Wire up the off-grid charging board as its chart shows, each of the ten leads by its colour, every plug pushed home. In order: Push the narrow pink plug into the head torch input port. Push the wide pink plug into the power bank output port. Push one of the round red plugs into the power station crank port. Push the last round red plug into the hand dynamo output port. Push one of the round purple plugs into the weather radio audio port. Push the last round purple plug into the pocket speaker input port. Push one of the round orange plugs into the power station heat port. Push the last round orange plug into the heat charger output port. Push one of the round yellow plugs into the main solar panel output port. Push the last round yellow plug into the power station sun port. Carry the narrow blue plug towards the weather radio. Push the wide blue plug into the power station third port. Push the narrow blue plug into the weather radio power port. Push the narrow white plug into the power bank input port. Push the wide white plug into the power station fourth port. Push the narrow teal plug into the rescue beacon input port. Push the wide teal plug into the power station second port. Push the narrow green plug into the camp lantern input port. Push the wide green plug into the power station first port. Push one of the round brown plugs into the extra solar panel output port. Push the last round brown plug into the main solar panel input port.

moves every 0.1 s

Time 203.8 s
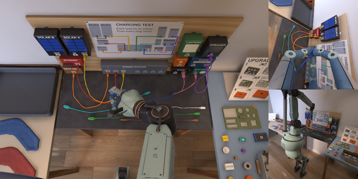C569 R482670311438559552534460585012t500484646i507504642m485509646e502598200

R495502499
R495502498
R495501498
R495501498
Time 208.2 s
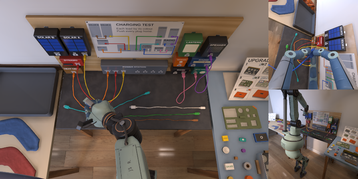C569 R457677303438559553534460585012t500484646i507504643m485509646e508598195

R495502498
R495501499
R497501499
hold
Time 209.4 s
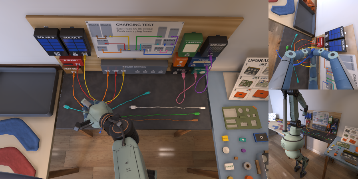C569 R455677302438559553534460585012t500484646i507504643m485509646e509598195

hold
hold
hold
hold
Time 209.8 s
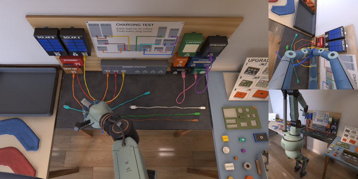C569 R455677302438559553534460585012t500484646i507504643m485510646e509598195

hold
hold
hold
hold
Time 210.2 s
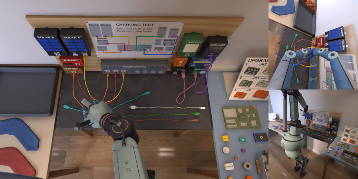C569 R455677302438559553534460585011t500484646i507504643m485510646e509598195

hold
hold
hold
hold
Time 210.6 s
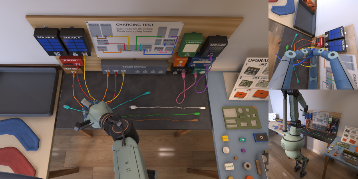C569 R455677302438559553534460585011t500484646i507504643m485510646e509598195

hold
hold
hold
hold
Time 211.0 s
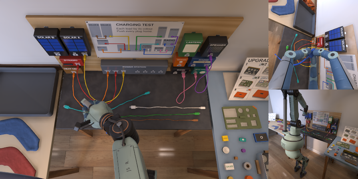C569 R455677302438559553534460585011t500484646i507504643m485510646e509598195

hold
hold
hold
hold
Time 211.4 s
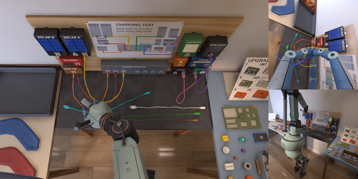C569 R455677302438559553534460585011t500484646i507504643m485510646e509598195

hold
hold
hold
hold
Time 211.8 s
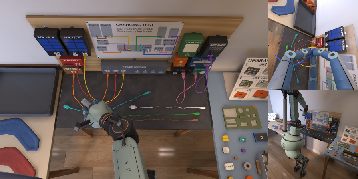C569 R455677302438559553534460585011t500484646i507504643m486510646e509598195

hold
hold
hold
hold
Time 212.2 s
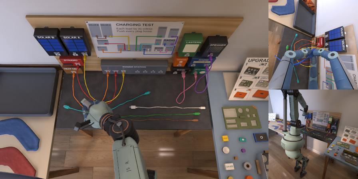C569 R455677302438559553534460585011t500484646i507504643m486510646e509598195

hold
hold
hold
hold
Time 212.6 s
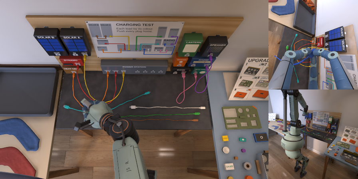C569 R455677302438559553534460585011t500484646i507504643m486510646e509598195

Rm505492496
hold
hold
hold
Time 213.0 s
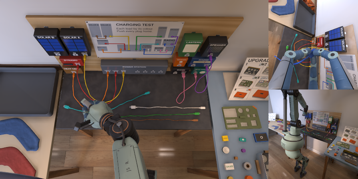C569 R455677302438559553534460585011t500484646i507504643m486509646e509598195

hold
hold
hold
hold
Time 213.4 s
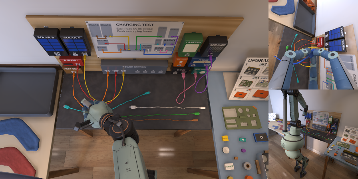C569 R455677302438559553534460585011t500484646i507504643m486509646e509598195

hold
hold
hold
hold
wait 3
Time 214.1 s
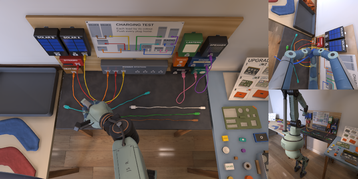C569 R455677302438559553534460585011t500484646i507504643m486509645e509598195

hold
hold
hold
Rt500507497i499499500m505492497
Rt500506497i500499500m504492497
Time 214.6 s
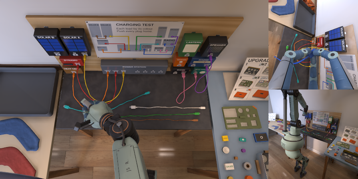C569 R455677302438559553534460585011t500484646i507504643m486509646e509598195

Ri501500500
hold
Ri500501500
Rm506493497
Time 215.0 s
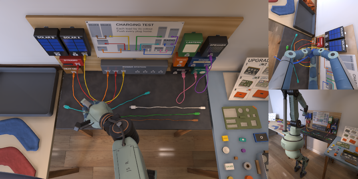C569 R455677302438559553534460585011t500484646i507504643m485508646e509598195

hold
hold
Rm506493496
hold
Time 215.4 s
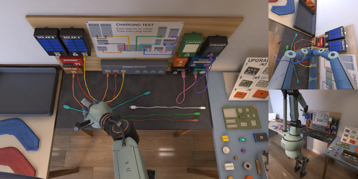C569 R455677302438559553534460585011t500484646i507504643m485508646e509598195

hold
hold
hold
hold
hold
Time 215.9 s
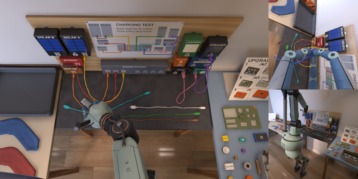C569 R455677302438559553534460585011t500484646i507504643m485509646e509598195

hold
Rm506493496
hold
hold
hold
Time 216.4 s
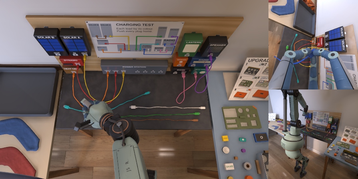C569 R455677302438559553534460585011t500484646i507504643m486509646e509598195

hold
hold
hold
Rt500507497i498499499m507491495
Rt500505498i500499500m505492496
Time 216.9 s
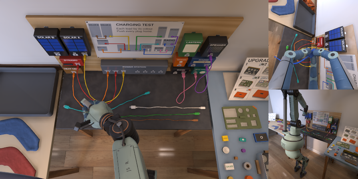C569 R455677302438559553534460585011t500484646i506504642m486509646e509598195

Rt500506498i499499500m506492496
Rt500506497
R499496500t500506497i501500500m505492496
R500483500500497500500t500507497i500500499m506492496
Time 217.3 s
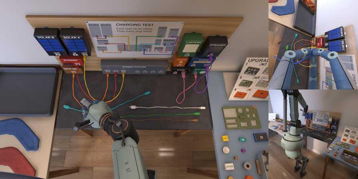C569 R455676302438559552534460585011t500484646i506503642m486509646e509598195

R500469501500495500500
R501458501499493500500
R502452501499492500500
R504448503500492500500
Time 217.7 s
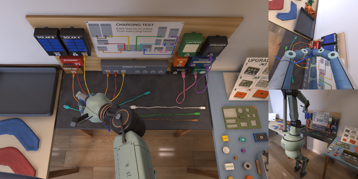C569 R456660302434559546526461588011t500484646i506503642m486509646e508598191

R506446505500492500500t500508497i498499500m508490495
R509450507500493500500t500509496i496498499m510490494
R512457510500494500500t500507497i494496497m511496495
R516469512t500508496i492495495m511497495
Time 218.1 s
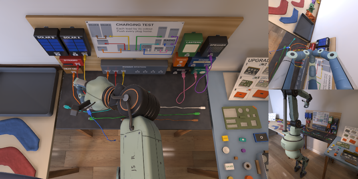C569 R460637306429560538516461591000t500491643i505503642m493501642e506598194

R514484511t500496502i505503503m497505503
R506495505501500501500t500501500i498499500m504501500
R501499501t500496502i505503503m497504503
Rt500503499i497498499m504499498
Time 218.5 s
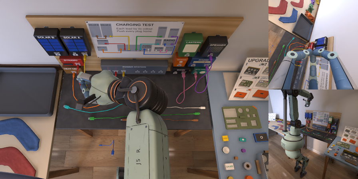C569 R463634308429559539516460590003t500489645i508504644m492504644e505598196

Rt500497501i503502502m498502501
Rt500503499i496497498m505497498
Rt500508496i489494494m511494494
Rt500511494i486492491m514492491
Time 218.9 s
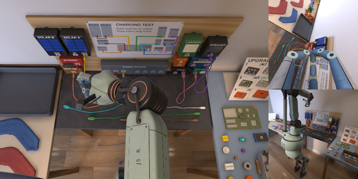C569 R463634308429559539516460590000t500491644i506503643m494503643e505598196

Rt500496502i503502502m497502502
Rt500498501i501501501m499501501
Rt500496502i503502502m497502502
Rt500503499i496498498m504498498
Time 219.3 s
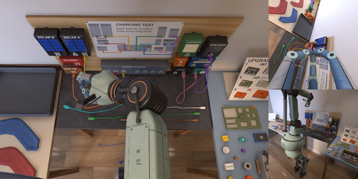C569 R463634308429559539516460590003t500489645i508504645m492504645e505598196

Rt500508496i489495494m510495494
Rt500510495i487493492m513493492
Rt500497502i504503502m496503502
Rt500497501i502502501m498502501
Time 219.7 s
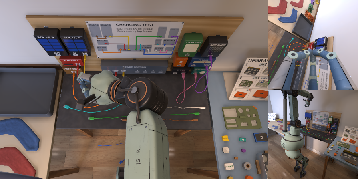C569 R463634308429559539516460590000t500491644i506503644m494503644e505598196

Rt500497502i505503502m496503502
Ri503502502m497502502
Ri502501501
Rm499501501
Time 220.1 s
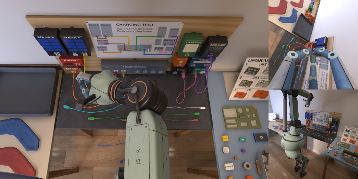C569 R463634308429559539516460590008t500488646i510506646m490506646e505598196

hold
hold
hold
hold
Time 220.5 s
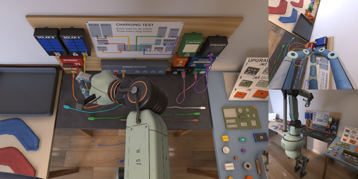C569 R463634308429559539516460590008t500488646i510506646m490506647e505598196

hold
hold
hold
hold
